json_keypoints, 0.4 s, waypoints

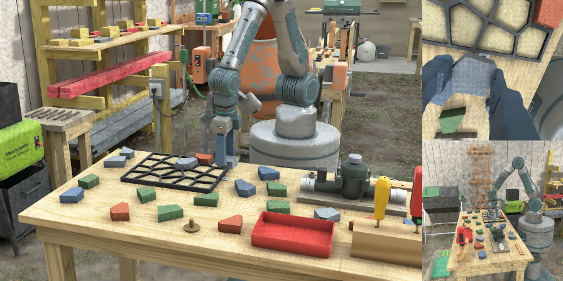R 334 -233 83, -13 5 -99, -94 31 14, 57. Base. Camera 1760 -147 625, -94 -9 -33, -10 100 -1
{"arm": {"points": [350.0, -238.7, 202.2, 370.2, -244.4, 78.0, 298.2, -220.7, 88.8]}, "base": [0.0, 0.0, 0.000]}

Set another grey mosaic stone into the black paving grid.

{"arm": {"points": [250.5, -266.2, 196.8, 265.2, -269.5, 73.3, 201.9, -254.1, 82.9]}, "base": [0.0, -0.2, 0.000]}
